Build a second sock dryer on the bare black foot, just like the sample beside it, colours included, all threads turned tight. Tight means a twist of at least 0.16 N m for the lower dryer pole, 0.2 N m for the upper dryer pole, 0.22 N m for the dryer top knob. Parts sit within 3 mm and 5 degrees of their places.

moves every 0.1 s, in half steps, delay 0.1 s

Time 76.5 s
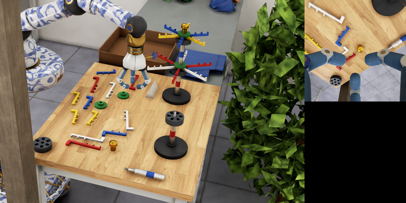C533 R495716608499600499508499400033t500475632i521513633m478512633e434657662

R461520573509530498500
R456530584510536500500
R453536590512540503500
R450538591511542505500
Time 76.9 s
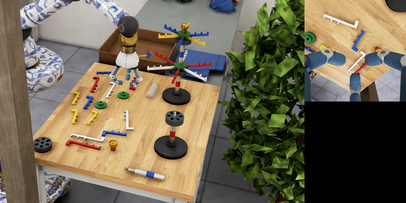C533 R488720622501600505486506401033t500475632i521513633m478512633e429645675

R450540591509544504500
R450542591509546506500
R450542591506548508500
R452542592504548507500e474482560
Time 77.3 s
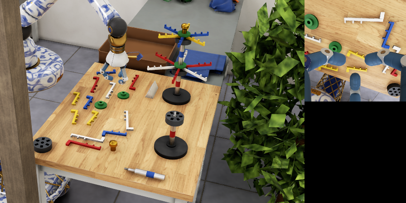C533 R477729642502599512454512412033t500475632i521513633m478512633e422637687

R452542592502548509500
R453544590502548509500
R453544586500548508500
R453544586498548508500
